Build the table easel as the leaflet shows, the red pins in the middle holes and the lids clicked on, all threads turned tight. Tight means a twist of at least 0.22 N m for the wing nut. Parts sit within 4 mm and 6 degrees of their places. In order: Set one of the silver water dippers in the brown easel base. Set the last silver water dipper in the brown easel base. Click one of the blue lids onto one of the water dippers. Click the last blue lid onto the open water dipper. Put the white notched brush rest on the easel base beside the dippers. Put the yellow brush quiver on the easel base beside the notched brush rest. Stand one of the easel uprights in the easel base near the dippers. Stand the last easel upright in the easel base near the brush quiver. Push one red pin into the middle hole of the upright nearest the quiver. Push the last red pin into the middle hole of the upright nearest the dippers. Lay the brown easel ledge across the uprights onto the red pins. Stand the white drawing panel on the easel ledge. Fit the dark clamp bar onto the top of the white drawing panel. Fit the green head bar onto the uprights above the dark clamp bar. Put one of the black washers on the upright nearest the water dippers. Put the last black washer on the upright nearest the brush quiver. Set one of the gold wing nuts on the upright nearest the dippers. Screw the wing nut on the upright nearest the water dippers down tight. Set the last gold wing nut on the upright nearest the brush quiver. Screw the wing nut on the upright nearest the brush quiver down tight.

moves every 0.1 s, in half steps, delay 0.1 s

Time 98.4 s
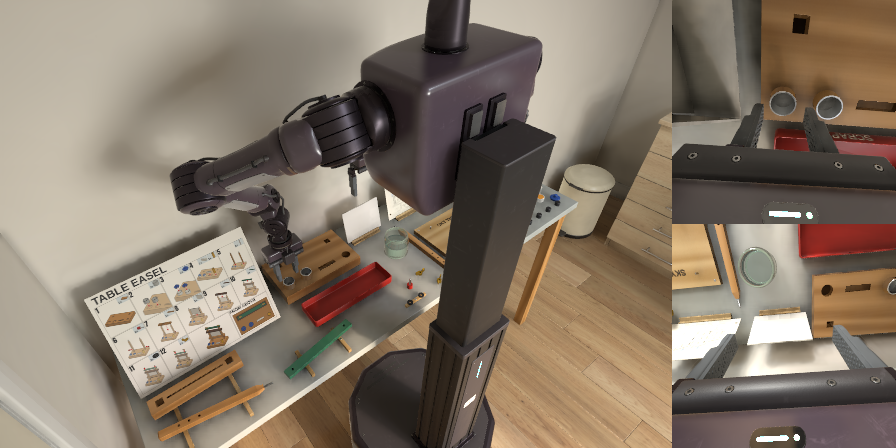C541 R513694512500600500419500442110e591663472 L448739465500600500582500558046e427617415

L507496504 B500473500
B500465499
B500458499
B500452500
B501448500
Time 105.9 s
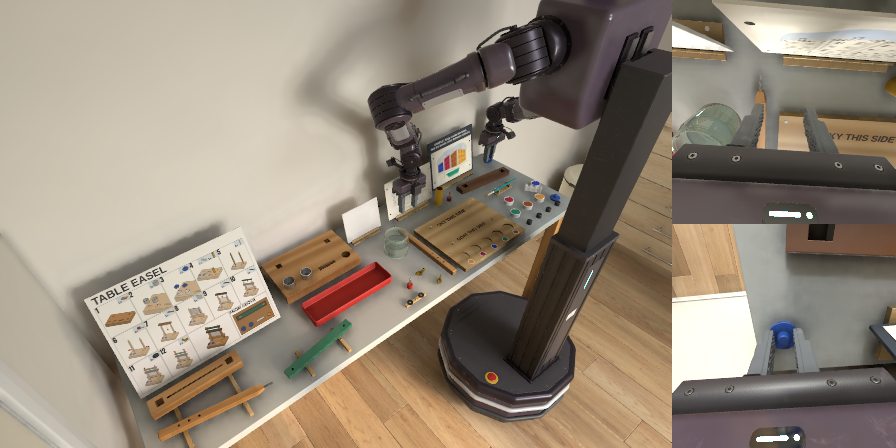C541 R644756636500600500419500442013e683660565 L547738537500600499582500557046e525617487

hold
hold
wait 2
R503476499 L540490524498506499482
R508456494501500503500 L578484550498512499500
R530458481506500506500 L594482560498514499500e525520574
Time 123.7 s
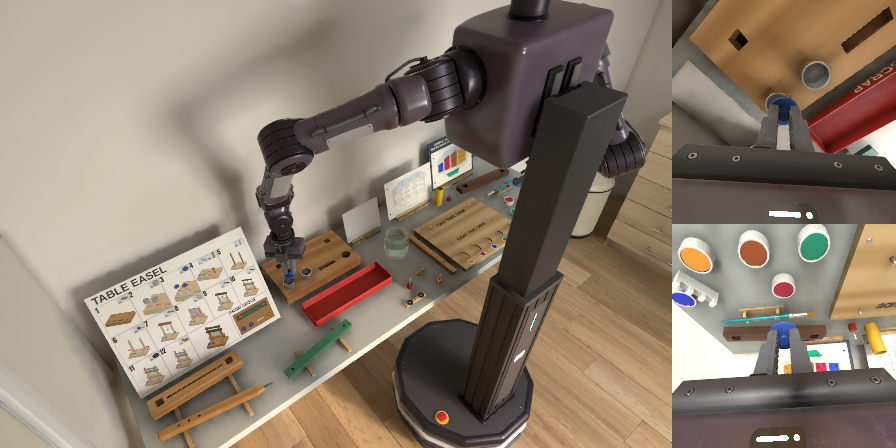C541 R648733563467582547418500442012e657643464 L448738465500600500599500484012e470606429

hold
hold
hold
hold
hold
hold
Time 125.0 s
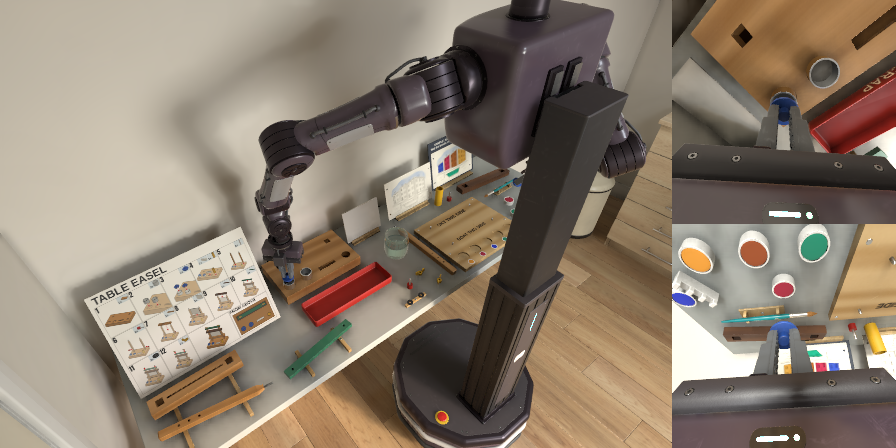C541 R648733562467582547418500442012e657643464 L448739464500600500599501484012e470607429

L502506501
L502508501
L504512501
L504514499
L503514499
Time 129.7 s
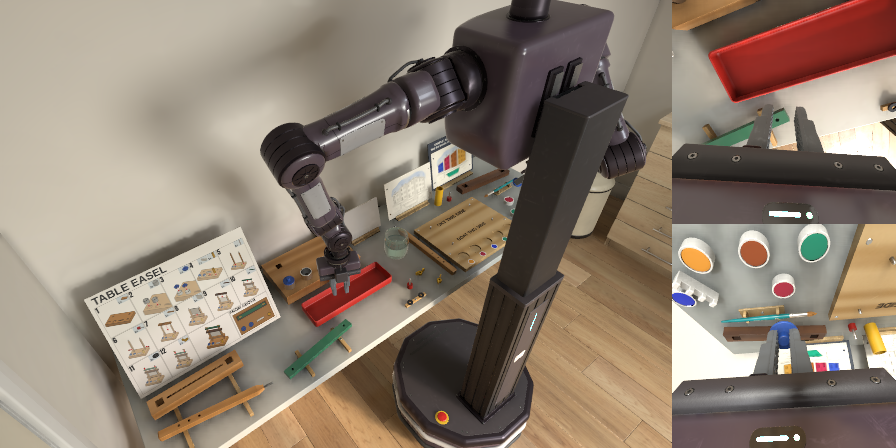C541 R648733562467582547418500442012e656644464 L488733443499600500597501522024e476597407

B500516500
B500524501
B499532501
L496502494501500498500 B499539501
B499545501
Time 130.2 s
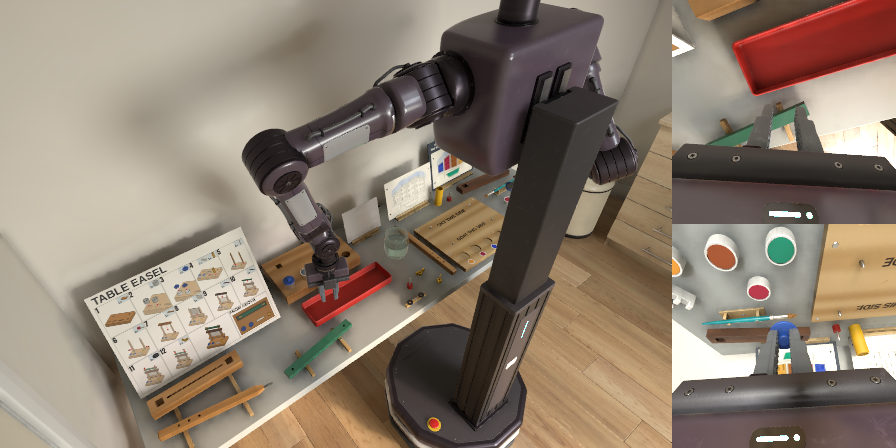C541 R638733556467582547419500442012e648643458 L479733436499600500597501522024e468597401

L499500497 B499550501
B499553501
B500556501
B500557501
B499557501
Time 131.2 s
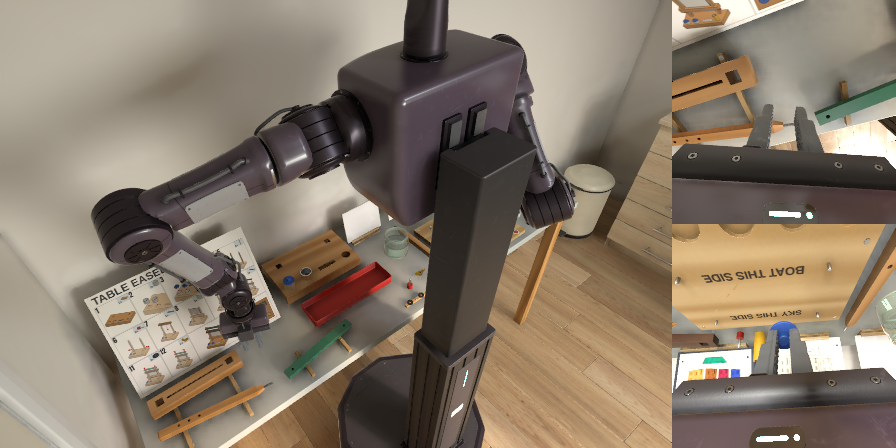C541 R589733520467582547419500441012e601644424 L430733399500600500597500523024e421597365

B500534500
B500527500
B500520500
B500511500
hold
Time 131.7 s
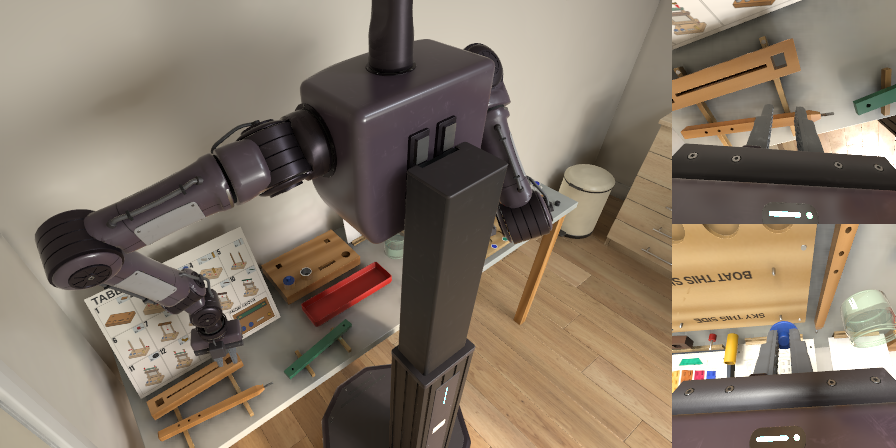C541 R576733511467582547419500441012e587644414 L418733390500600500597500523024e406597354

hold
hold
hold
hold
hold
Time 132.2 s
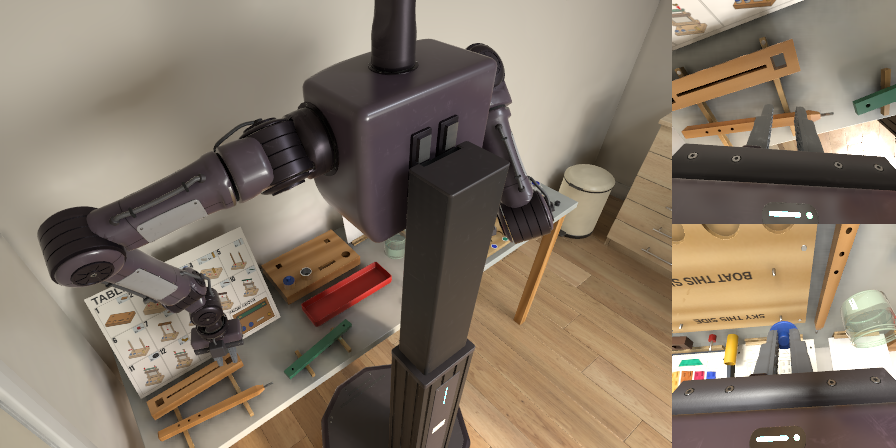C541 R577733511466582546419500441012e586644413 L418733390500600500597500523024e406597354

hold
hold
hold
R483500494503486492500
R460498486505472485500
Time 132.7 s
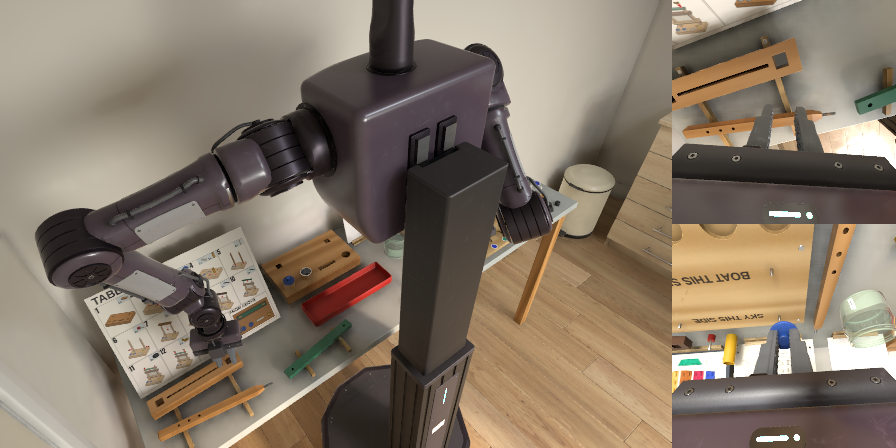C541 R576733511466582546420501440012e586643413 L418733390500600500597500523024e406597354

R453496484505470480500
R453496484505470480500
R455498484506468483500
R456498487506468483500
R456496487506468483500
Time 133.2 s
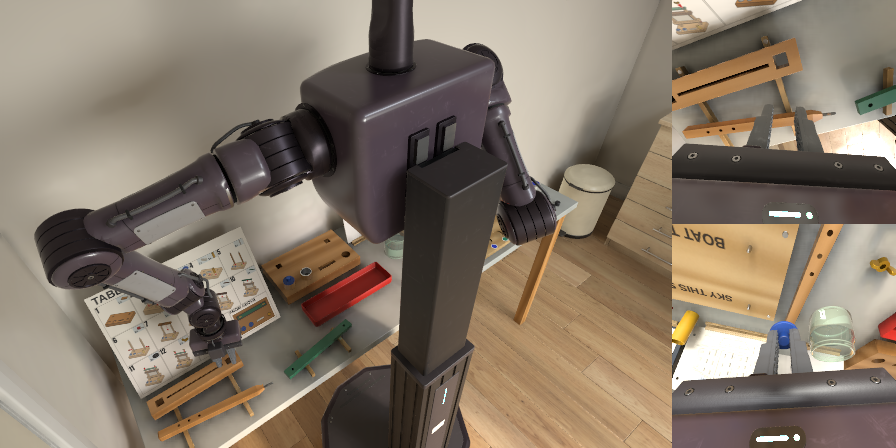C541 R561732506469586540446518418012e586641409 L417733389500600500597500523024e406597354

R457498485504468482500
R455498484504468482500
R455496484506468483500
R457496485506468483500
R456496487506468483500e502500501
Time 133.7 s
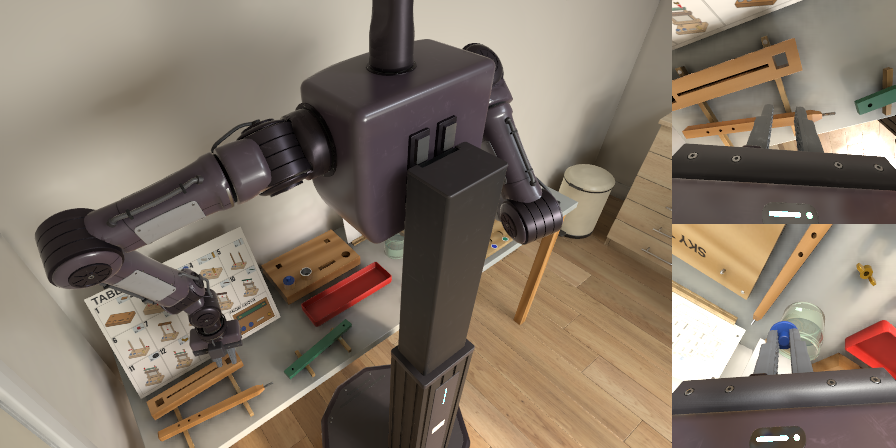C541 R548731502472589535478529407012e588639409 L418733390500600500597500523024e406597354

R457498485503468484500
R455498484503468484500
R454496486505468485500
R455496484505466487500
R457498485503466486500
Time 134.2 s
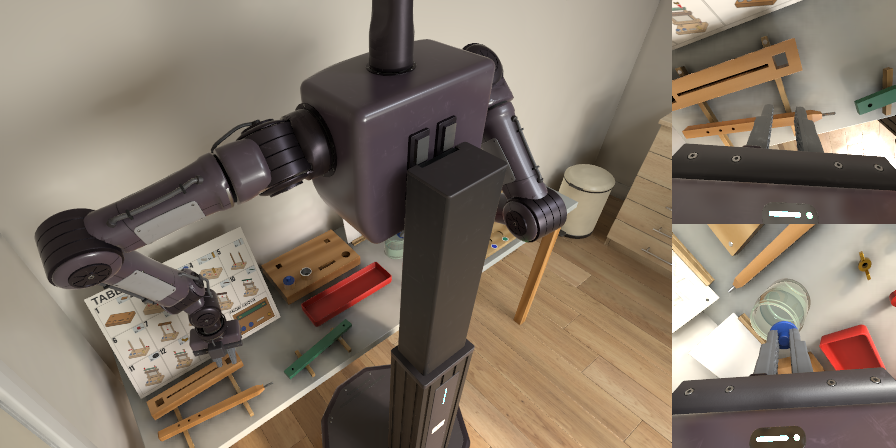C541 R535730498476592530512534407012e591641412 L418733390500600500597500523024e406597354

R457498485503466486500
R455496484503466486500
R457496485501466485500
R457496485501466485500
R454496486502466488500e506524551
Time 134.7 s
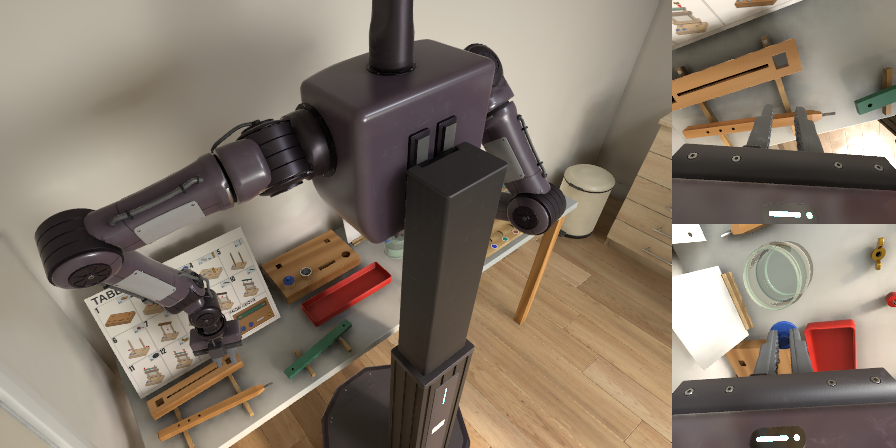C541 R522730494480595524547531417012e596646424 L418733390500600500597500523024e406597354

R454496486502466488500
R455496484502466488500
R457498483499466489500
R457496485499466489500
R457496485499464489500
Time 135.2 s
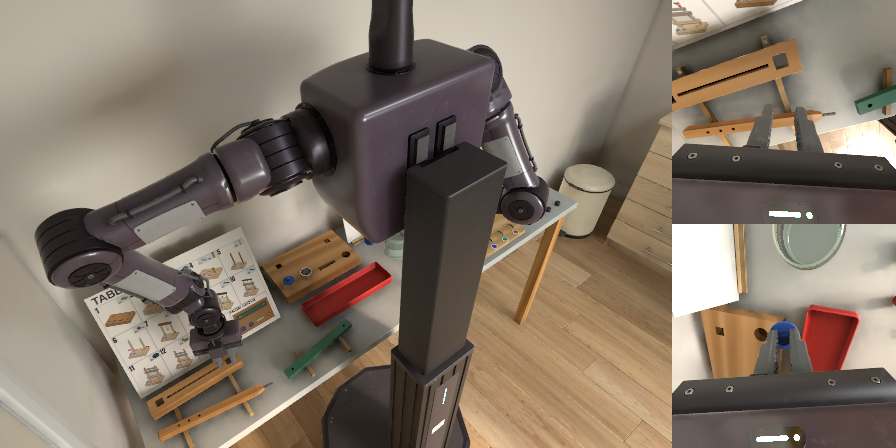C541 R509729490484597519574525438012e596653441 L418733390500600500597500523024e406597354

R457496485499464489500
R455496484499464491500
R455496484499464491500
R455494482499464491500
R455494484498466493500
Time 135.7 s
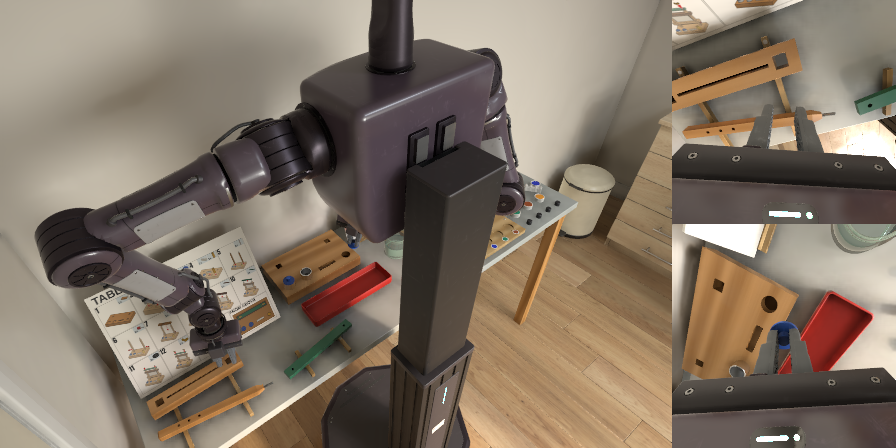C541 R497728486487598514592517464012e590657452 L418733390500600500597500523024e406597354

R455496484498466493500
R457496483498464493500
R457496485498464493500
R455496484496464492500
R455498484496464492500
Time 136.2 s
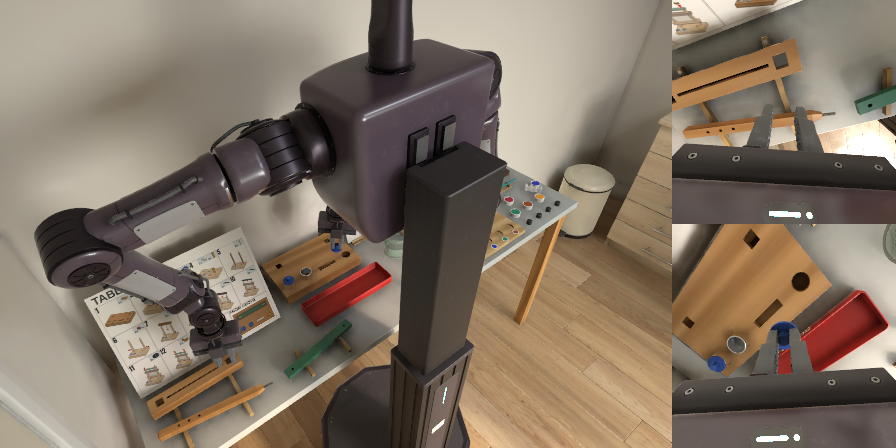C541 R482727482492599508600508501012e575662459 L418733390500600500597500523024e406597354

R457500485498464493500
R457504485498464493500
R457508485496464492500
R457518485496464494500
R457528485498464495500
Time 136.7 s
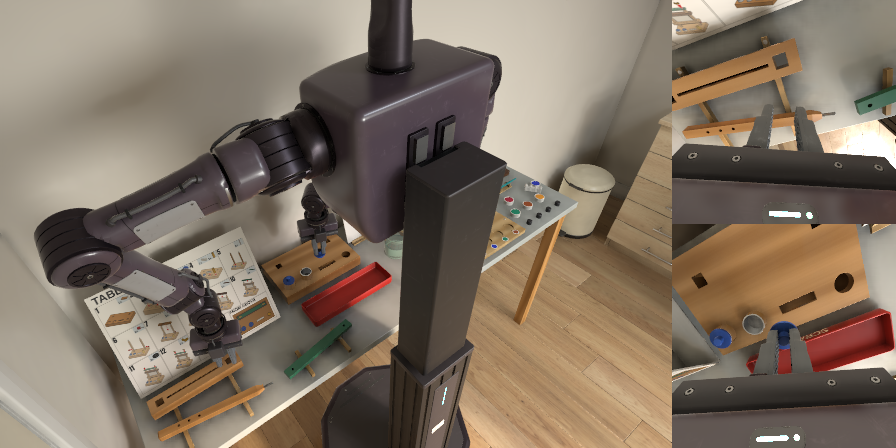C541 R471729478497600504595502532012e563663460 L418733390500600500597500523024e406597354

R459536484497468497500
R462538487494470498500
R474530491496478499500e456494498
R486520493498486499500
R496510494500492500500
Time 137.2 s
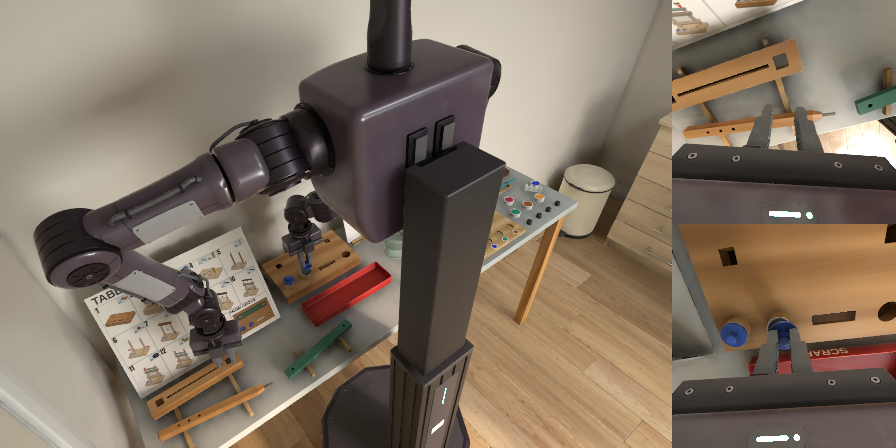C541 R460739474500600500582500557012e547662461 L417733390500600500597500523024e406597354

hold
hold
R502498501
hold
hold
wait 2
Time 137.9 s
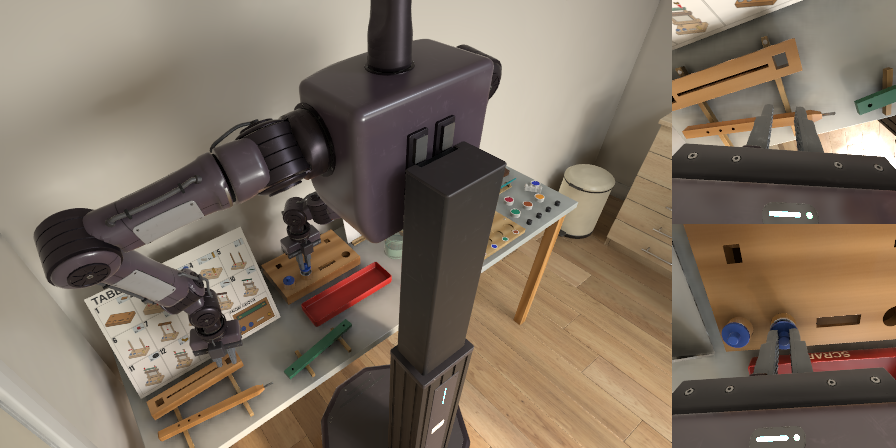C541 R460739474500600500582500558012e547661462 L418733390500600500597500523024e406597354

R504498501
R505498504
hold
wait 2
R503502497
R504506495
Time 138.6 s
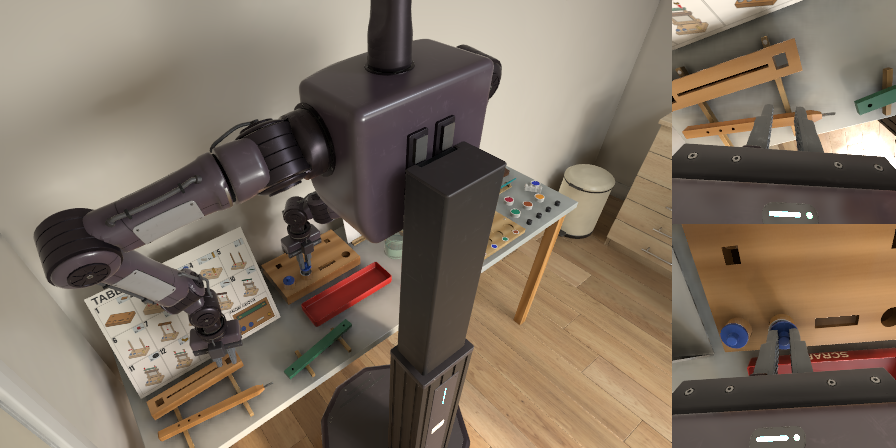C541 R460739475500600500582500558012e547661462 L418733390500600500597500523024e406597354

R504508495
R501508496
R501510496
R503514499
R504516499
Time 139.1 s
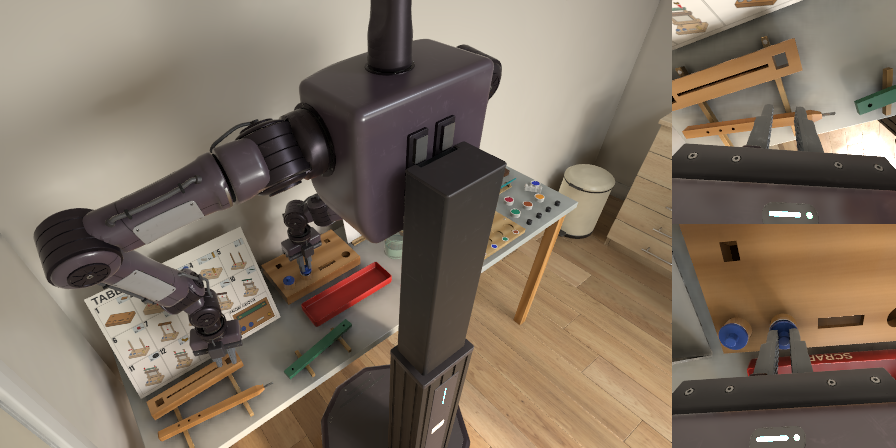C541 R460742474500600500582500558012e546661462 L418733390500600500597500523024e406597354

R503516499
R504522499
R504528499
R506528500
hold
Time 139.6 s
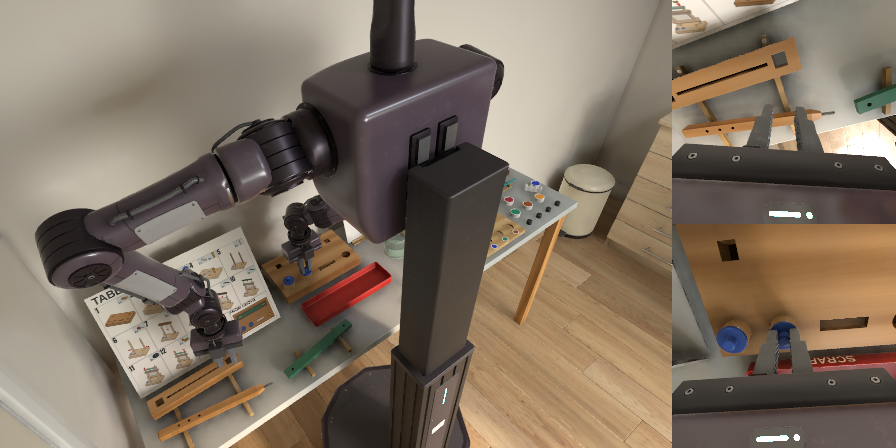C541 R460743474499600501582500558013e545661462 L418733389500600500597500523024e406597354

hold
hold
R506520500
R504514499
R504508499
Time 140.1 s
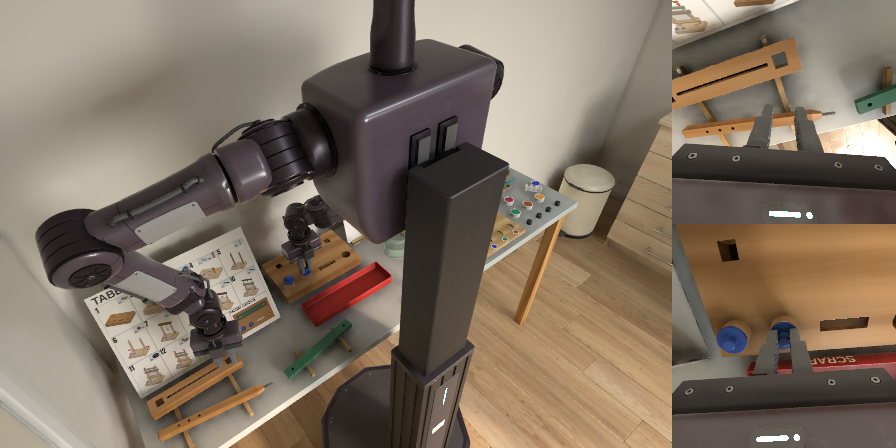C541 R460743474500600500582500558012e545661462 L418733389500600500597500523024e406597354

R504502499500500500512
hold
hold
R503500499
R503498499
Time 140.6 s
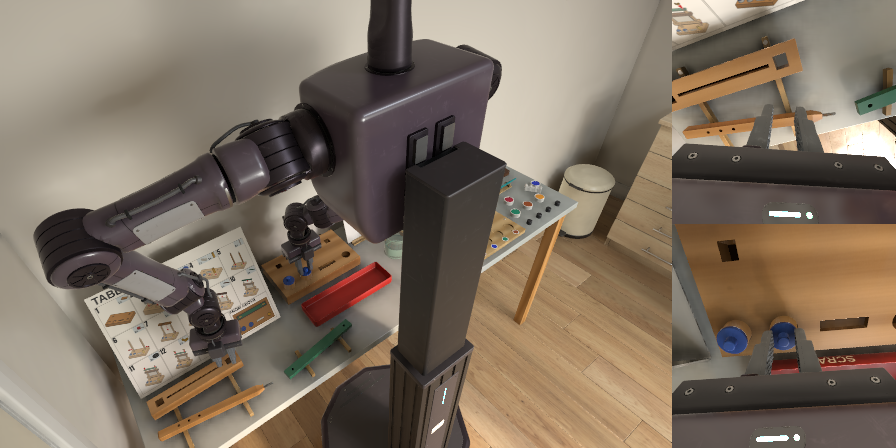C541 R460743474500600500582500558024e546661462 L417733390500600500597500523024e406597354

R503480499
R504460499
R504452499
R504456499
R503472499
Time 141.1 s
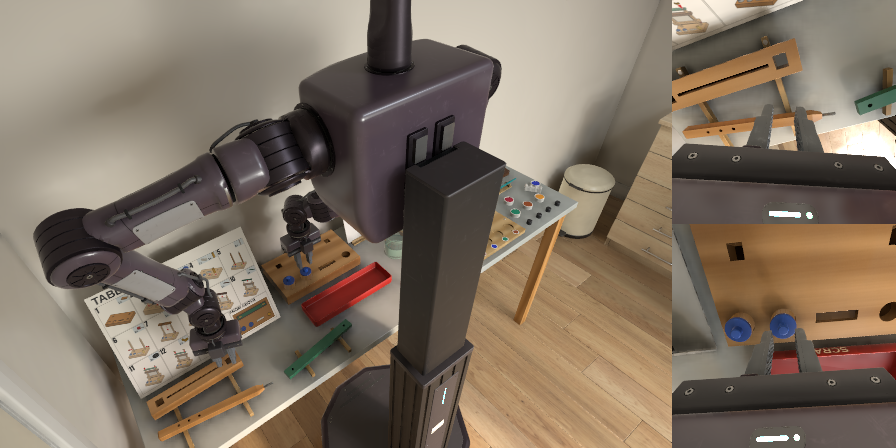C541 R460734474500600500582500558024e548662461 L418733390500600500597500523024e406597354

hold
hold
hold
hold
B500495500
B500487500
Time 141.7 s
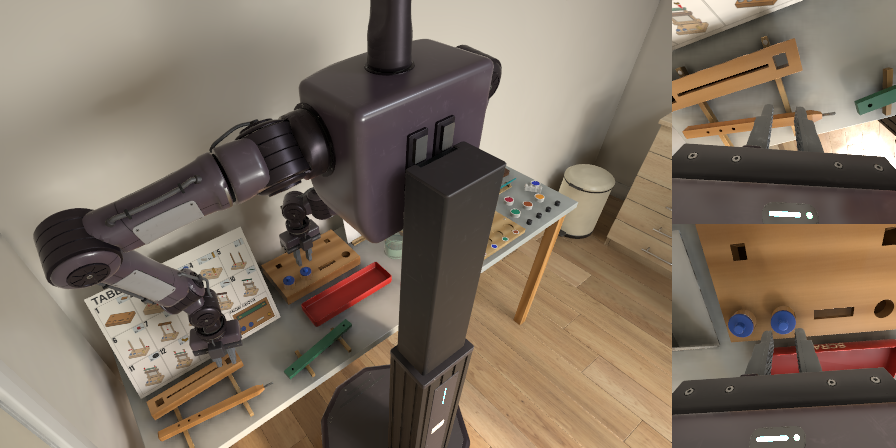C541 R460733474500600500582500558024e549662462 L418733390500600500597500523024e406597354

B500477500
B500468500
B500459500
B499452499
B499446499
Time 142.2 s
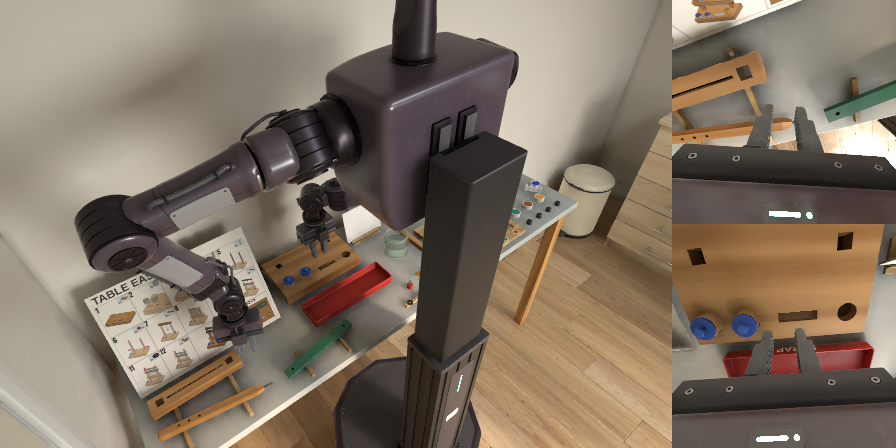C541 R474733483500600500582500558024e560662469 L431733399500600500597500523024e417597362

B499441500
B500437500
B500435499
B499433499
B499433500
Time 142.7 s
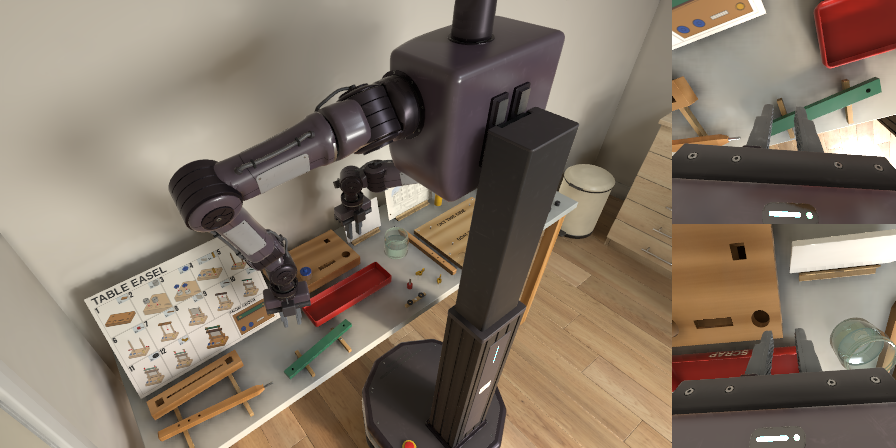C541 R505733506500600500582500558024e594662493 L462733422500600500597500523024e451597386

B500435500
B500437499
B499441499
B499447500
B500453500
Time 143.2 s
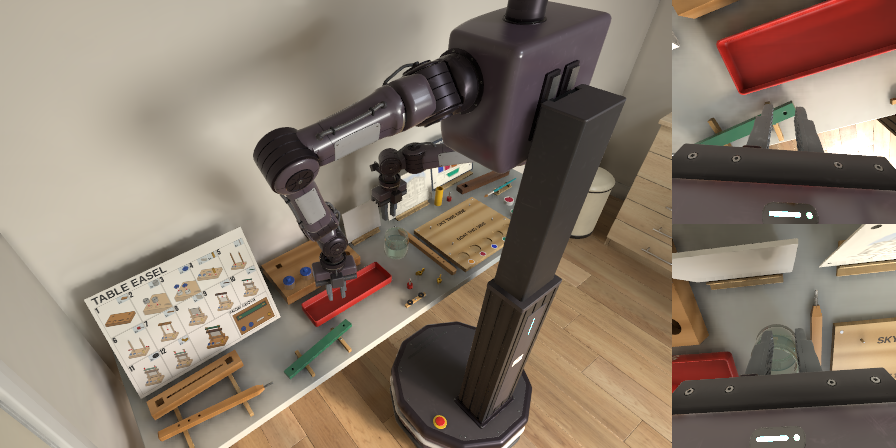C541 R533733525500600500582500558024e621662512 L490733442500600500597500523024e478597406

B500460500
B500468500
B499477500
B500486500
hold
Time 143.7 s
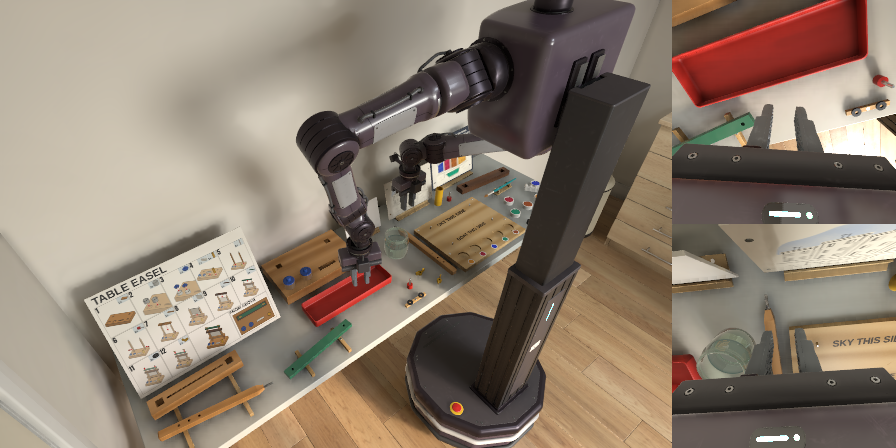C541 R547733535500600500582500557024e634662522 L504733451500600500597500523024e491597415

hold
hold
hold
hold
hold
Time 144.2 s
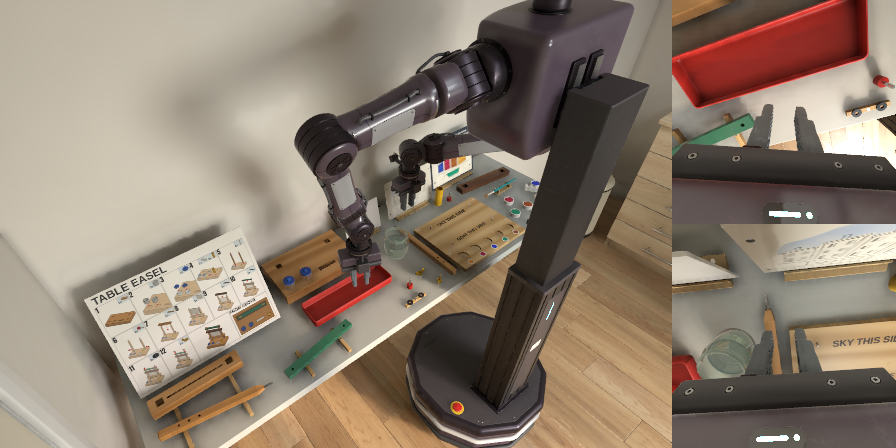C541 R546733534500600500582500558024e634662522 L503733450500600500597500523024e491597415

hold
hold
hold
hold
R543502515500508500540
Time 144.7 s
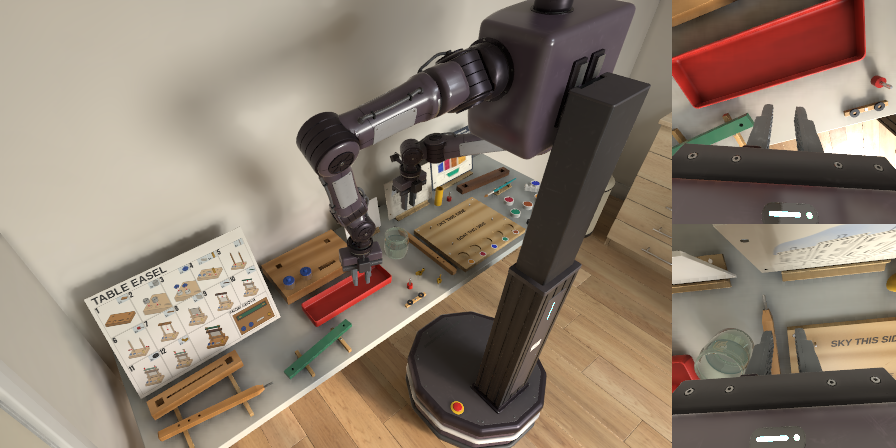C541 R546733534500600500582500558024e635662522 L503733451500600500597500523024e491597415

R584506531500518500540
R600508536500522500540
R598508536500520500540
R596508535500520500537
R594508534500520500500
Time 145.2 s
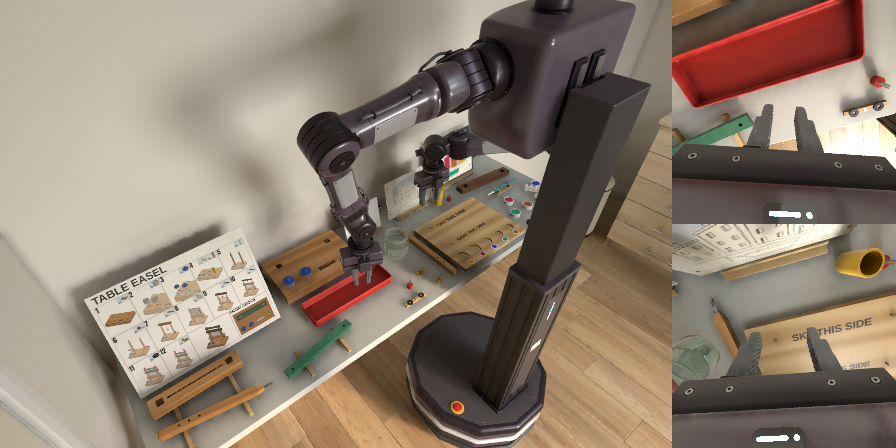C541 R571735544500600500591500541066e656663517 L504733451500600500597500523024e491597415

R592508534500520500500
R594508534500520500500
R596508535500520500500
R596508535500520500500e537484454
R594508534500522500500e526484450
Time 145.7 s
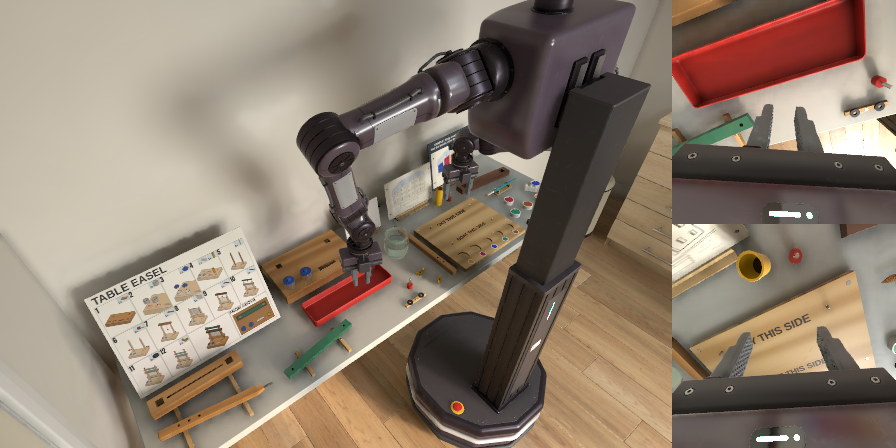C541 R596738553499600500597501523074e670659506 L503733451500600500597500523024e491597415

R594508534501522498500e516484453
R594508534501520498500
R594508534500520500500
R594508534500520500500
R594508534500520500500
